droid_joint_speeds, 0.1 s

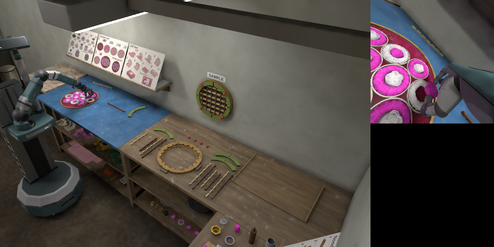R joints -97 43 88 12 0, -35 659 44, 0 0 -100, -12 99 0, 20, tips 17 22 106, 17 70 107, 6 45 63. Torso joints 514. Base. Camera 2116 -592 1393, -49 64 -59, 80 61 -1

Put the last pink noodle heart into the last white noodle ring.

[-0.01, 0.04, 0.01, -0.04, 0.01, 0.95, 0.000, 0.000, 0.000, 0.000, 0.000, 0.000, 0.000, 0.000, 0.000, -0.001, 0.000, 0.000, 0.00]
